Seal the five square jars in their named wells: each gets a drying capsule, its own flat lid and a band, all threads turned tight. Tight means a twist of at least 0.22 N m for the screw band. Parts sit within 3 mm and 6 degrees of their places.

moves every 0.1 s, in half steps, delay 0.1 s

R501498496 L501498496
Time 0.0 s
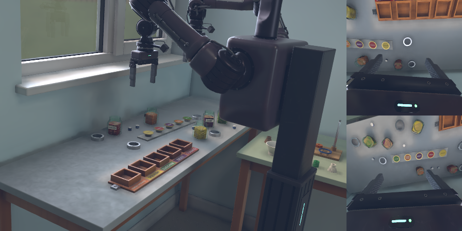C517 R531567700500600500439500420110e598496665 L479582622500600500439500420110e483503547

R501494496 L501494496
R502484497e490486500 L501484496e501488506
R502468497e492470501 L502470497e501472506
R501456496e490462500 L502458497e501462506
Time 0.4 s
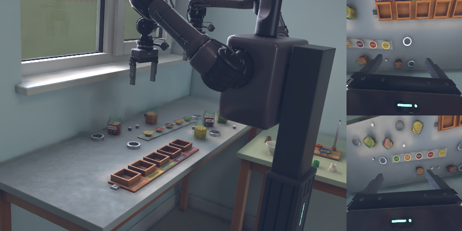C517 R531563700500600500439500420110e598492665 L479579622500600500439500420110e483499547

R501448496e488458496 L501450496e504460505
R501448496e488458496 L500450497e504460505
R501456496e488462499 L500458497e502462507
R500462497e490464500 L500462497e501464506
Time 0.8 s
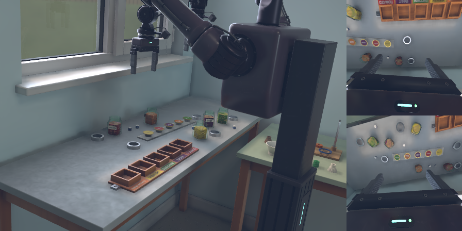C517 R531552700500600500439500420110e598483664 L479568622500600500439500421110e484490547

R500462497e490464500 L500462497e501464506
R501462496e492464501 L502462497e501464506
R501460496e492462501 L502460497e501464506
R501458496e490462500 L501458496e499462504
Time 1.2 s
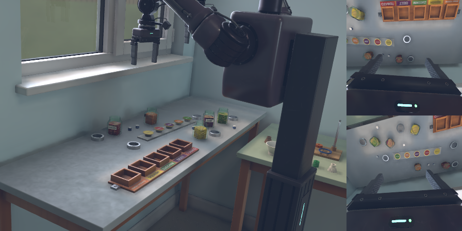C517 R531544700500600500439500420110e598474665 L479559622500600500439500420110e484481547

R501458496e490462500 L501458496e501462506
R501462496e492464501 L501464496e501464506
R502474497e494470505 L501476496e498470506
L501490496
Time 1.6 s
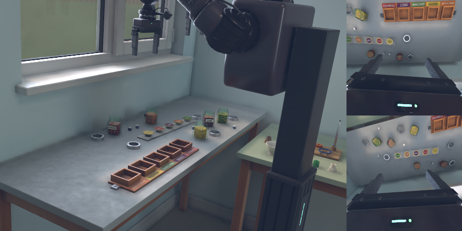C517 R531536700500600500439500420110e598466665 L479552622500600500439500420110e483472547

hold
R501498496
hold
hold
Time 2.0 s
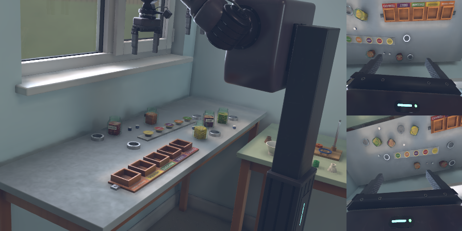C517 R531536700500600500439500420110e598465665 L479552622500600500439500420110e483472547

B501499499
B506494490
B516486474
B525478459
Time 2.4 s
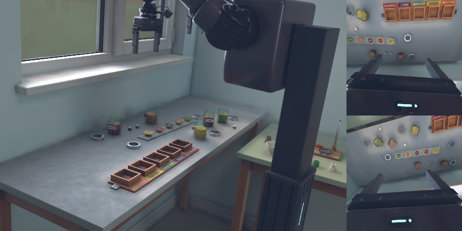C517 R535535704500600501437500423110e601465669 L481551628500600501436501423110e482472555

B529473451
B528473453
B522479464
B512489480
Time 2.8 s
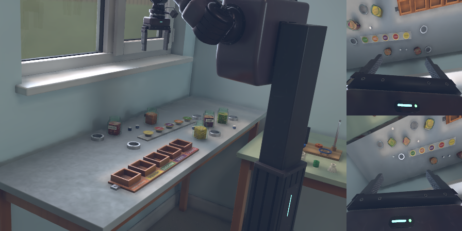C517 R555538731500600499426499432110e615465682 L490553663500600499426499432110e481472586

hold
hold
hold
hold
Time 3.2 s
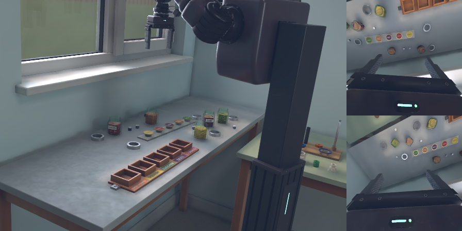C517 R555534726500600501426500432110e616465682 L490551658500600501426501433110e481472586

hold
hold
hold
hold
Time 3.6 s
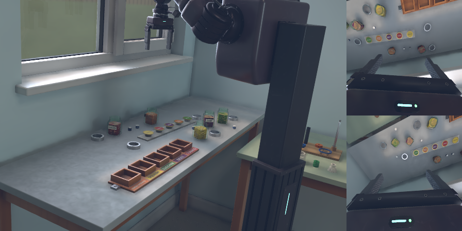C517 R556537731500600499426499433110e616465683 L491552663500600499426499433110e482472588

hold
R498496489 L498498489
R501500498
R507502508
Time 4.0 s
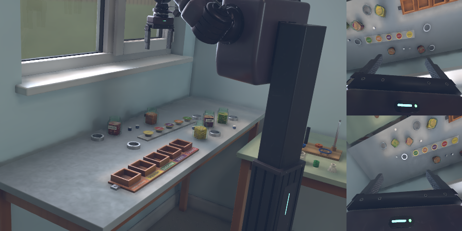C517 R556536728500600500426500433110e616465682 L491552661500600500426500433110e481472587

R516498512502498501500
R526494512503496502500
R537490511503494502500
R545490514503492502500e522496494
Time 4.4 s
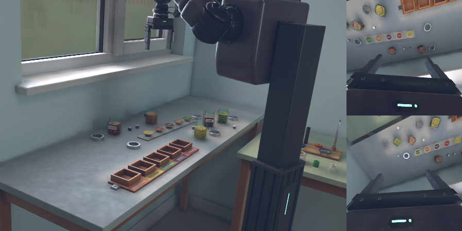C517 R561536732498600501428500431110e621465682 L491552662500600500426500433110e481472587

R553490520505492504500e529494492
R560494523505490504500e536498492
R567498524505488504500e543504493
R573502523505484506500e550508490
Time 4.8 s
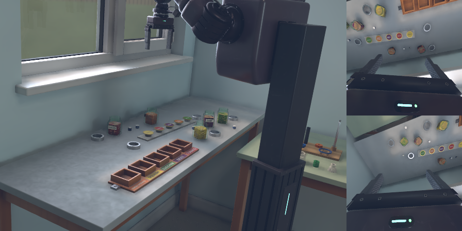C517 R575535738495600504434500425110e631465680 L491552662500600500426500433110e481472587

R577508518504482508500e555510487
R579516512504480508500e557516488
R576526505503478510500e561522489
R568536499502476511500e561530489
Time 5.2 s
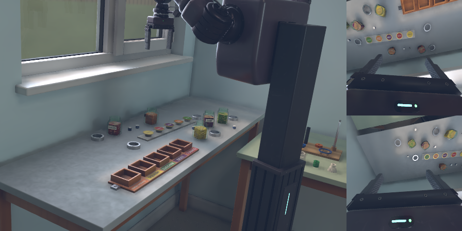C517 R592539742487599505447497416110e646469676 L491552662500600500426500433110e481472587

R559546492502472514500e560538491
R548558486501468516500e560546491
R536566482501468518500e555554494
R523574477503468520500e549560495
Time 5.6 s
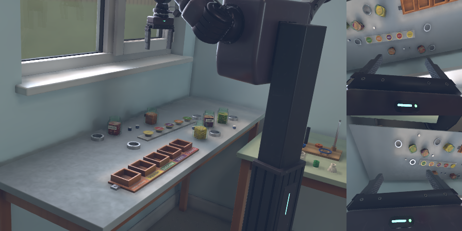C517 R603552740473596501469492405110e661480674 L491552662500600500426500433110e481472587

R511578476501470521500e544570498
R501580476500476520500e534576505
R494584478498482519500e523578510 L500498497
R489588482497486518500e515584514
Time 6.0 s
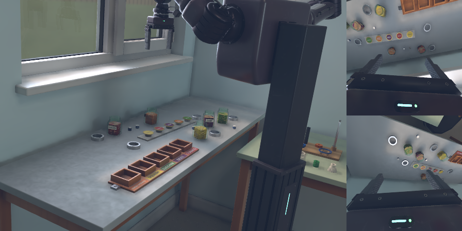C517 R604570736458591495489489401110e669496673 L491552662500600500426500433110e481472587

R482592484493490515500e501584521
R473592482492492511500e487582527
R464592478491490508500
R453586476494486505500e469574534
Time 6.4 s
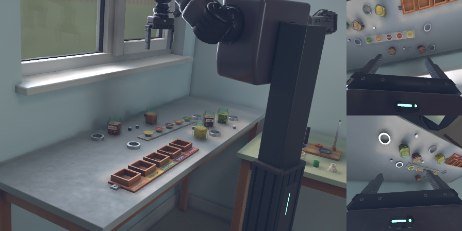C517 R598591733450586485499483402110e668513678 L491552662500600500426500433110e481472587

R447580474494484501500e456568537
R437568477497480500500e446554537
R435562476500476497500e437542543
R437552480504474495500e433532542
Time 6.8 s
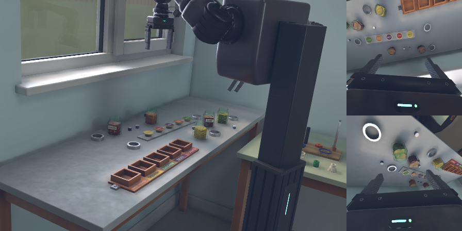C517 R584608728453585475515479403110e657525686 L491552662500600500426500433110e481472587

R439542484506474492500e431524538
R446534489508472489500e426514534
R453524499511472488500e425500533
R460514507514472488500e427490530
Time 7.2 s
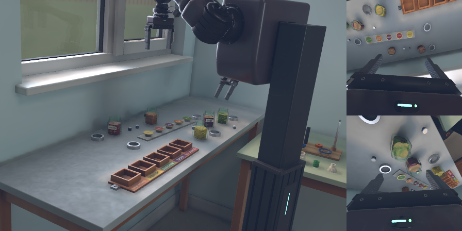C517 R572617727466589471534483408110e642527694 L491552662500600500426500433110e481472587

R465504513517474488500e432486526
R473498519518476486500e433480522
R479492527519476485500e435476516
R483484532518478486500e437472513
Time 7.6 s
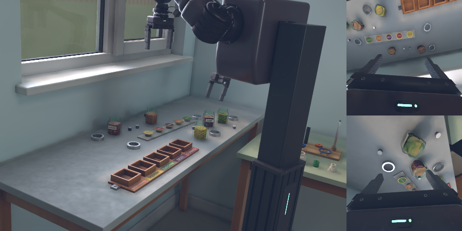C517 R565617732481596478551490414110e629522699 L491552662500600500426500433110e481472587

R486478535520480487500e446474512
R491474536520482487500e451472508
R495474534517486488500e452472506
R496472532516488489500e458476506
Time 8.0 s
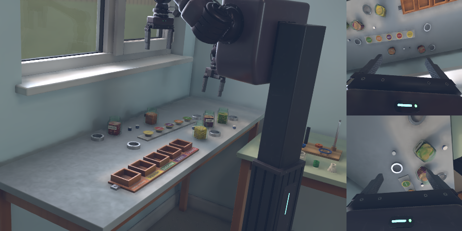C517 R563612741492599489561496421110e620516700 L491552662500600500426500433110e481472587

R497474528514490491500e466482502
R497476523512492491500e466484502
R500480520510494493500e473486502
R499486512508496496500
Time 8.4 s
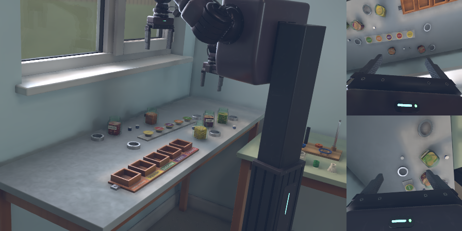C517 R562608746499600497566499425110e616512700 L491552662500600500426500433110e482472587

R500492503
R501496498
hold
hold
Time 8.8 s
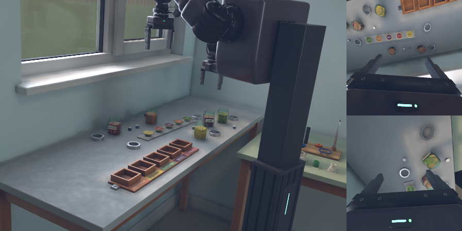C517 R562607748500600500567500426110e614511700 L491552662500600500426500433110e481472587

hold
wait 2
R502496491
hold
hold
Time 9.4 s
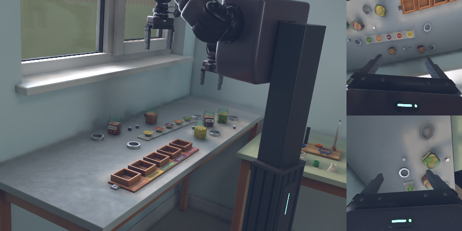C517 R562606747500600500567500426110e615511700 L491552662500600500426500433110e481472587

hold
L498514496500502500464e505504506
L496534495e504506508
L495560494500504500500e494518511
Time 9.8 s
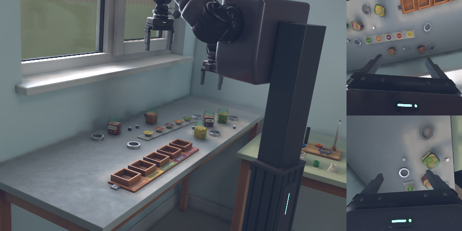C517 R562607747500600500567500426110e615511700 L491556662500600500425500434110e482472588

L490582493500506500500e481538515
L486592492500508500500e474554518
R500498497 L483596492502510501500e478554516
L480596493503514500500
